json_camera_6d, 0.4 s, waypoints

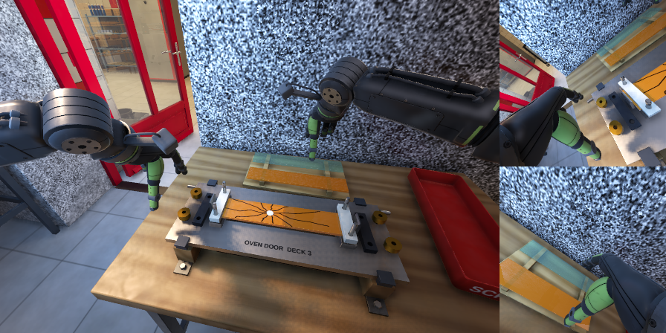R 173 -61 567, -1 79 61, 20 -60 78, 96, tips 15 -12 123, 24 106 124, 7 107 126, -10 40 66, -22 39 60. L -180 43 451, 0 80 59, -19 58 -79, 96, tips 15 12 123, 24 -106 124, 6 -107 125, -10 -40 66, -22 -39 59. Base. Camera 429, 0 -80 -60
{"right": {"position": [0.173, -0.061, 0.567], "rotation": [-0.979, -0.128, 0.156, 0.202, -0.597, 0.776], "gripper": 0.096, "thumb": [0.015, -0.012, 0.123], "index": [0.024, 0.106, 0.124], "middle": [0.007, 0.107, 0.126], "ring": [-0.010, 0.040, 0.066], "little": [-0.022, 0.039, 0.060]}, "left": {"position": [-0.180, 0.043, 0.451], "rotation": [0.982, 0.112, -0.150, -0.187, 0.583, -0.791], "gripper": 0.096, "thumb": [0.015, 0.012, 0.123], "index": [0.024, -0.106, 0.124], "middle": [0.006, -0.107, 0.125], "ring": [-0.010, -0.040, 0.066], "little": [-0.022, -0.039, 0.059]}, "base": [0.000, 0.000, 0.000]}

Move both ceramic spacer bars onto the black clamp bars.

{"right": {"position": [0.192, 0.022, 0.443], "rotation": [-0.981, -0.121, 0.151, 0.193, -0.591, 0.783], "gripper": 0.096, "thumb": [0.015, -0.013, 0.123], "index": [0.024, 0.106, 0.124], "middle": [0.006, 0.107, 0.126], "ring": [-0.010, 0.040, 0.065], "little": [-0.021, 0.039, 0.060]}, "left": {"position": [-0.171, 0.045, 0.451], "rotation": [0.982, 0.113, -0.149, -0.187, 0.582, -0.791], "gripper": 0.096, "thumb": [0.015, 0.013, 0.123], "index": [0.024, -0.105, 0.125], "middle": [0.006, -0.106, 0.125], "ring": [-0.010, -0.040, 0.066], "little": [-0.021, -0.039, 0.059]}, "base": [0.000, 0.000, 0.000]}
